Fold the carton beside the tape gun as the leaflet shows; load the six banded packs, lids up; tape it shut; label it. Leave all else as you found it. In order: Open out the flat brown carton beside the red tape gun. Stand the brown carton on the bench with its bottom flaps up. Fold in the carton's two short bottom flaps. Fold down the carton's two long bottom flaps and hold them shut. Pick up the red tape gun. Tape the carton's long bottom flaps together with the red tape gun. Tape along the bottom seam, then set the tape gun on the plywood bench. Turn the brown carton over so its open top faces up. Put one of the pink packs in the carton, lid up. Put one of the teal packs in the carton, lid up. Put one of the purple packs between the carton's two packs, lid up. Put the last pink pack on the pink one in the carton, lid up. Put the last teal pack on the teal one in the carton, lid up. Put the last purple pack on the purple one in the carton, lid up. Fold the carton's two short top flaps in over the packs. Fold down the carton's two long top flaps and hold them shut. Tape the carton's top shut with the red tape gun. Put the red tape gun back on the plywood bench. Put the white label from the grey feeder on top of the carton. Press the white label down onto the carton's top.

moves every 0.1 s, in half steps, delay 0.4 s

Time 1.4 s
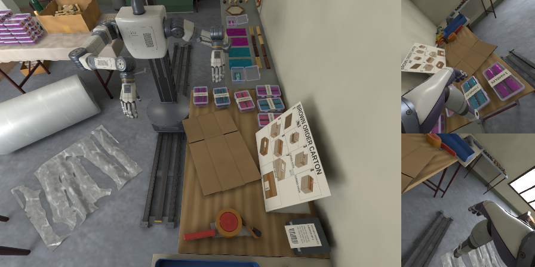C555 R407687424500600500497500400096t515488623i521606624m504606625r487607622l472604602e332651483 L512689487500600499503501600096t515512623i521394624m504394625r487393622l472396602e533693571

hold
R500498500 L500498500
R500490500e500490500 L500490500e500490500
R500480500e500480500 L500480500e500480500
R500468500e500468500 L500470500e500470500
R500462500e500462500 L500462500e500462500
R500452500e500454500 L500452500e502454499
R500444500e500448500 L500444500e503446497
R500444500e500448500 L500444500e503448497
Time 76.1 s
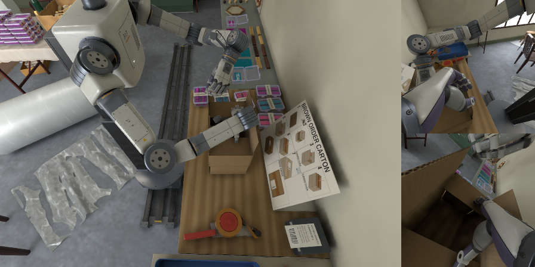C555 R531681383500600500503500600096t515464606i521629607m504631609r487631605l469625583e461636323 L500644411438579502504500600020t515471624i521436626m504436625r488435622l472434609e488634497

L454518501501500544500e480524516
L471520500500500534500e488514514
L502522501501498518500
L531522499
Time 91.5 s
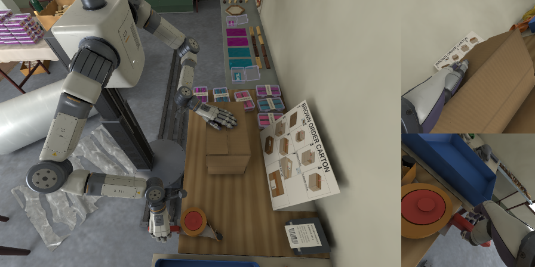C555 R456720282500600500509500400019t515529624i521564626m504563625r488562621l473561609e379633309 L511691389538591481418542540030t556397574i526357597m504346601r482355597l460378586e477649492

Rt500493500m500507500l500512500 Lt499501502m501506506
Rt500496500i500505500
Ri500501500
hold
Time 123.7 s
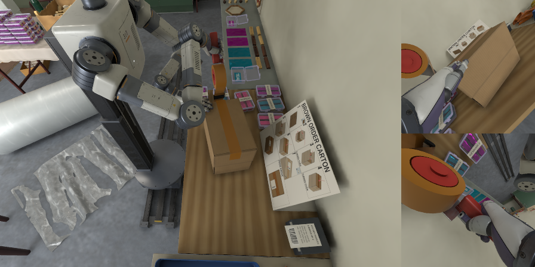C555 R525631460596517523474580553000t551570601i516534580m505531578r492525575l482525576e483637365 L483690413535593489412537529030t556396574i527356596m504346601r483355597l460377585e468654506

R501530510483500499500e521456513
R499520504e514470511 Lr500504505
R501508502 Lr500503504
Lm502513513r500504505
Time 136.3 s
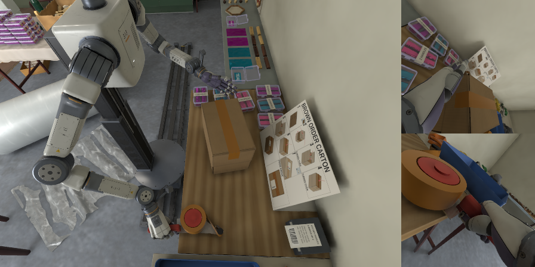C555 R455734280515597481545476414000t548571600i516535580m505531578r491526576l482524575e373641319 L516670433515500401407466486030t556396574i527356596m504346602r482355597l460377585e425662533

Rt463432522i504551537m499540537r496550536l493551525
Rt475466508i501536516m499525518r499527515l498530507
Rt489489501i498510503m500514506r500514504l501510500
Rt499503500m500508503l501505500
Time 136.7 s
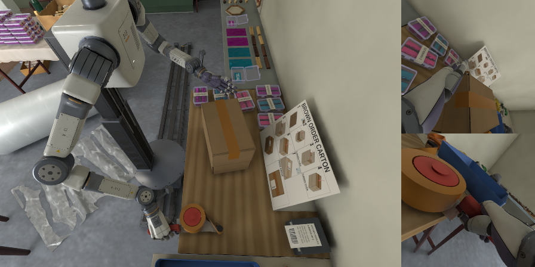C555 R454735281514597482545477413000t546556610i520541598m505541595r490536594l478538594e373641319 L516670433515500401407466486030t556396574i527356596m504346602r482355597l460377585e425662533

Rt499503500m500507502r500506502
Rr500503501
Rl500501500
Ri500501500
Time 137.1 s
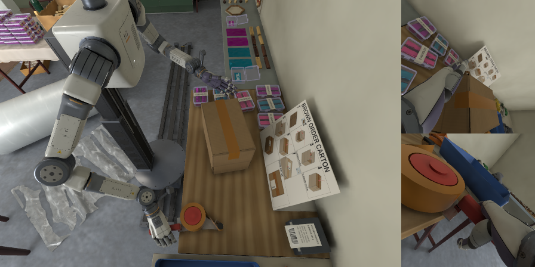C555 R454735280513598482545478413053t517511625i522583625m504575624r488577620l472580610e374641318 L516670433515500401407466486030t556396574i527356596m504346602r482355597l460377585e425662533

Rl500501500
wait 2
Lt503502501i500502502
Rr500501500 Lt518519511i498509510m500507506r500502503
L501500498t521547530i496521519m500517514r502510510l502503504
Lt501576544i495531523m500529519r503519516l506508509
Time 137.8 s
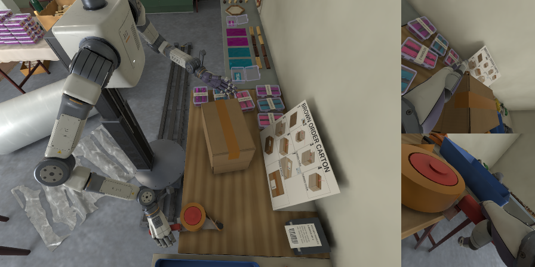C555 R455736280512598482545479413053t515513625i521581625m504581625r488581622l473584609e374641318 L516670433515501401407466486030t556396574i527356596m504346602r482355597l460377585e425662533

Lt458591541i496529518m500537517r504525517l510516515
Lt445574524m500527510r504527515l510516513
Lt453545505m500516504l506510508
Lt477521497m500507501r501512505
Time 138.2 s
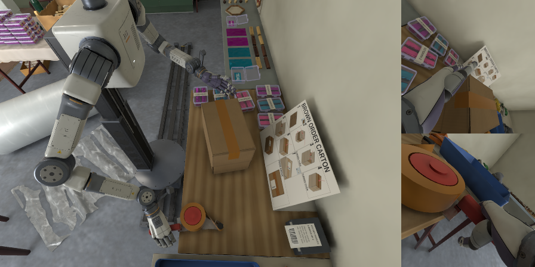C555 R455736280512598482545479413053t515513625i521581625m504581625r488582622l473584609e374641318 L516670433515501401407466486044t576422591i524370610m504358612r483361603l461379587e425662533

Lt489508497l501501501
Lt495503499
R498494501t500491500i500508500m500509500r500508500l500506500e500490492 Lt497487501i500517502m500513500r500512500l501507504
R495472506e491474484 Lr500512500l501509504
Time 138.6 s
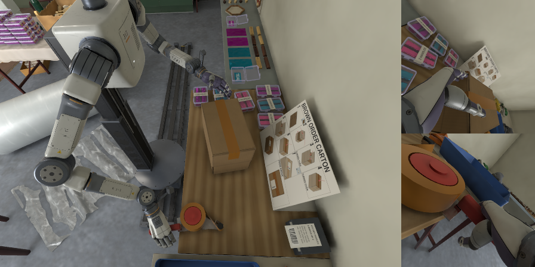C555 R455736280512598482545479413053t515513625i521581625m504581625r488582622l473584609e374641318 L516670433515501401407466486096t522507625i521394624m504390625r488390621l471395601e425662533

R494450508e483458478 Lt500488501m500511500r500511500l501509504
R492432509l500502500e478446475 Lt500497500i500503500m499505500l500506503
R492420509l500502499e477438473 Lt500497500i500501500m499505500r500505500
R492412509500500500500e477432473 Lm500505500l500502501
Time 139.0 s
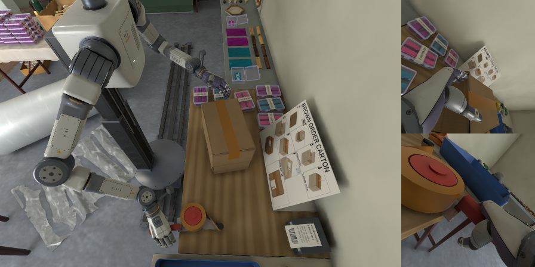C555 R454734281512598483545479413065t515507625i521587626m504587625r488588622l472589609e373639317 L516670433515501401407466486082t515502625i521407626m505402625r488402622l472402606e425662533

R518418511503498503500e499436463 Lt500493500i500503500m500501500r500503500
R558436514509494508500e544448445 Lt500499500i500500499m500502500
R594450522517488514500e584456433 Lt500492500i500503500m500503500
R605458531520484517500e603456433 Lt500502500i500498500m500501500
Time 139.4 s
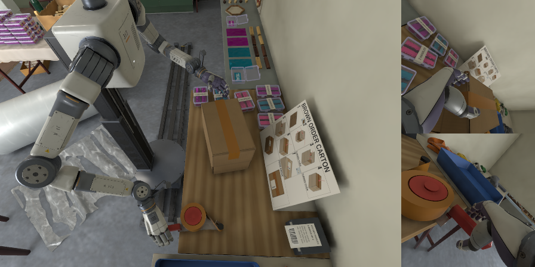C555 R453721282512598483545479413070t515504625i521589625m504589625r488590622l473589609e370631313 L516670433515501401407466486073t515498625i521410626m504408625r488408622l472408608e426662533

R603462542526482517500e607450441 Li500499500
R598466554530480516500e610446448
R591468560538478514500e604442458
R586470564545478510500e599440468
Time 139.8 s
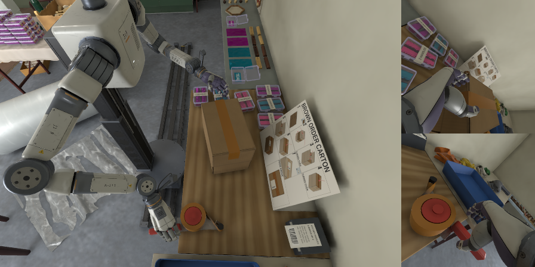C555 R467708287506599492552490415071t515504625i521589625m504590625r488590622l473588609e381618301 L516670433515501401407466486064t515492625i521413625m504412625r488410622l472408608e425662533

R584464565551478503500e581444478
R579456562551480497500e557466489
R576448559552480491500
R576444557552482486500
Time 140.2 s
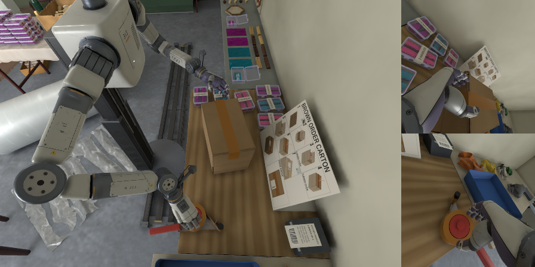C555 R482703297497599511562511422071t515504625i521589625m504590625r488590622l473588609e397611294 L516670433515501401407466486070t515495625i521411625m504411625r488410622l472408608e425661533

R575444555554482484500
R575448555557484483500
R567456551560484484500
R561464549562484485500
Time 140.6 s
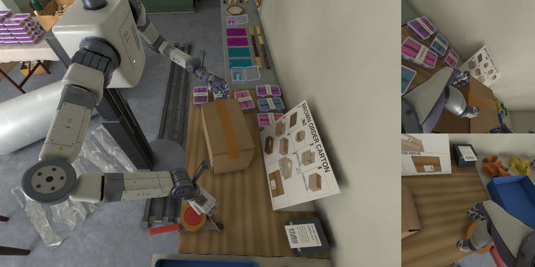C555 R497694310495591542572532439071t515504625i521589625m504590625r488590622l473588609e409603291 L516670433515501401407466486070t515495625i521411625m504411625r488410622l472408608e425662533

R556468546563484487500
R553472543563484487500
R551472537562484485500
R550474533560484484500
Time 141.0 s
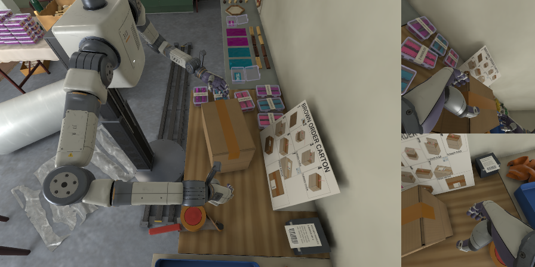C555 R511683321497569572581543462071t515504625i521589625m504590625r488590622l473588609e411617294 L516670433515501401407466486070t515495625i521411625m504411625r488410622l472408608e425662533

R551474531561486480500
R552476533559488480500
R542480529549492483500
R524488516
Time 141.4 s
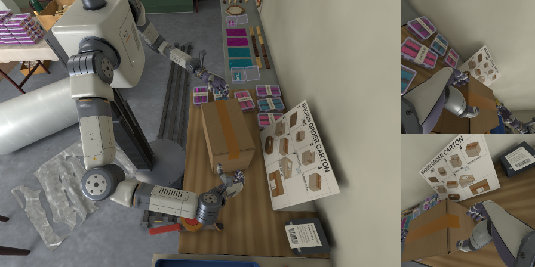C555 R522676330492530595589545494071t515504625i521589625m504590625r488590622l473588609e425639306 L516670433515501401407466486070t515496625i521411625m504411625r488410622l472408608e425662533

hold
R499500498500500500500
hold
R500502500
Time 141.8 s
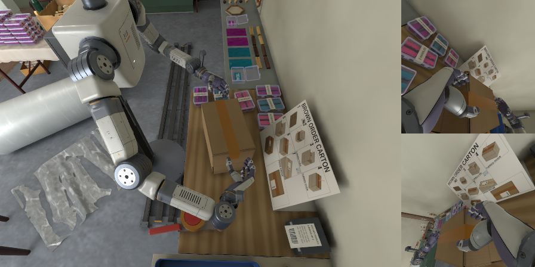C555 R529671335487501599593535511071t515504625i521589625m504590625r488590622l473588609e438646316 L516670433515501401407466486070t515496625i521411625m504411625r488410622l472408608e425662533

hold
hold
L499500502
R498500499 L497500505
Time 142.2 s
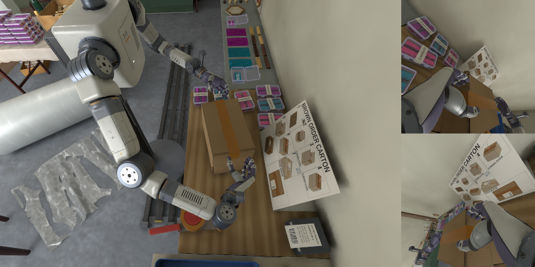C555 R530670335487500599593534512071t515504625i521589625m504590625r488590622l473588609e440646317 L516670433515501401407466486070t515496625i521411625m504411625r488410622l472408608e425662533

R498500499 L497500505
hold
hold
hold
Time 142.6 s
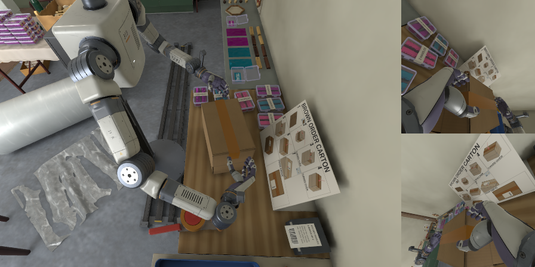C555 R530671335487500599593534512071t515504625i521589625m504590625r488590622l473588609e440646317 L516670433515501401407466486070t515496625i521411625m504411625r488410622l472408608e425661533

R500504500 L500502500
R500514500e500514500 L500514500e497516497
R500530500e499532498 L500530500e497534497
R500548500e500546500 L500548500e498548499
R500558500e503550503 L502556499e500548500
R500556500e504548505 L502556499e500546500
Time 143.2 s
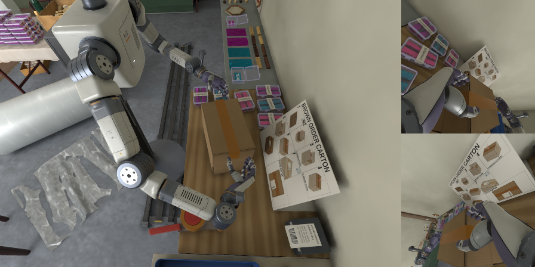C555 R529671335487500599593534512071t515504625i521589625m504590625r488590622l473588609e439646317 L516670433515501401407466486070t515496625i521411625m504411625r488410622l472408608e425661533

R500550500e502546501 L500550500e500546500
R502544499e499546498 L500544500e500546500
R500546500e499546498 L500546500e500548500
R500546500e500548500 L500548500e500548500
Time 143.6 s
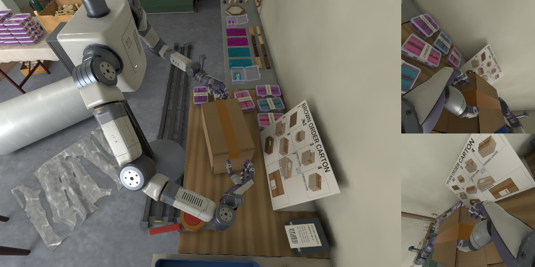C555 R529680335487500599593534512071t515504625i521589625m504590625r488590622l473588609e440656317 L516680433515501401407466486070t515496625i521411625m504411625r488410622l472408608e425671533

R500540500e497546497 L500540500e498546501
R500528500e494538495 L500526500e498540501
Le500522500
hold
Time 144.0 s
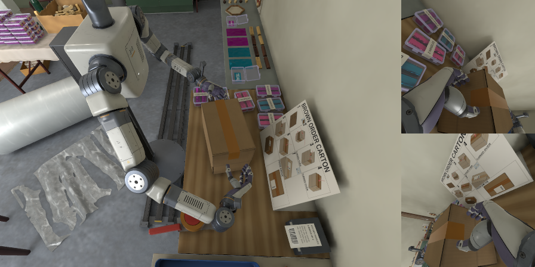C555 R529688335487500599593534512071t515504625i521589625m504590625r488590622l473588609e440662317 L516688433515501401407466486070t515496625i521411625m504411625r488410622l472408608e425678533

hold
hold
L500502500
R501500502
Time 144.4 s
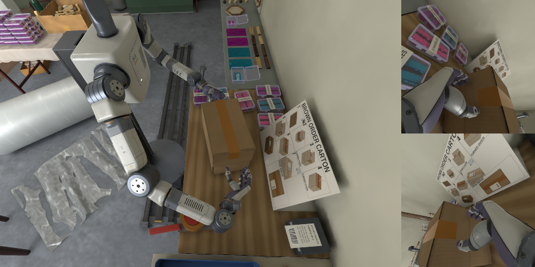C555 R529694335487500599593534512071t515504625i521589625m504590625r488590622l473588609e439669316 L516693433515501401407466486070t515496625i521411625m504411625r488410622l472408608e425685533

R498498520 L497502489500498500500
R494498542500498500500 L493502477500496500500
R492500550 L493502469
R494500542500498500500 L494500473
R498500528 L500500479
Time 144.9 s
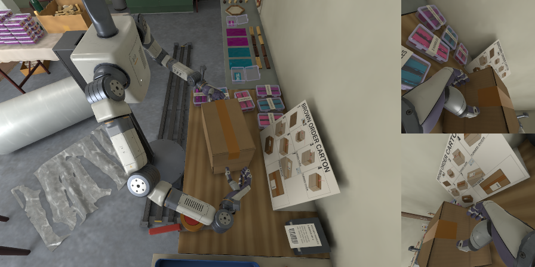C555 R529694335487500599593534512071t515504625i521589625m504590625r488590622l473588609e439669317 L516693433515501401407466486070t515496625i521411625m504411625r488410622l472408608e425685533

R498500521 L503500482
R499496511 L503496489
R498490509t500501500 L500490492
R498482509498500509500t500502500 L500482492498498509500t501497500
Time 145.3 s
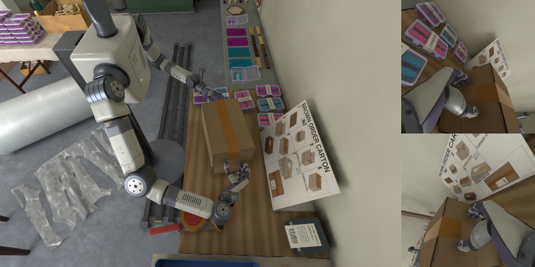C555 R528694343486500599593534513071t515504625i521589625m504590625r488590622l473588609e435672317 L515694429517501401407466484070t515496625i521411625m504411625r488410622l472408608e422689527

R497478509498502520500 L502476491498498520500e510504491
R496472507495502533500t500502500 L503468491495500531500t502496500e521502494
R495468506493502540500 L508464491495502539500
R495466506492504544500m500499501 L510466491495502545500t502495500
